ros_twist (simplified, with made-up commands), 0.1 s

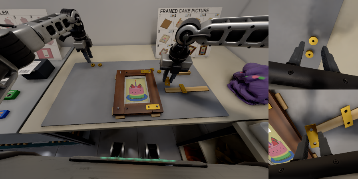R 425 -151 86, 0 0 -100, -12 -99 0, 23. L 608 306 71, 0 0 -100, 100 10 0, 40. Base. Head 2 53. Camera 114 3 408, 60 2 -80, 4 -100 0

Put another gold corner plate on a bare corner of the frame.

right_twist: {linear: {x: 0.043, y: 0.118, z: 0.000}, angular: {x: -0.01, y: -0.03, z: -0.73}}
right_gripper: {position: 0.000}
left_twist: {linear: {x: 0.000, y: 0.000, z: 0.000}, angular: {x: 0.00, y: 0.00, z: 0.00}}
left_gripper: {position: 0.040}
cmd_vel: {linear: {x: 0.000, y: 0.000}, angular: {z: 0.00}}
head: {pan: 0.00, tilt: 0.00}
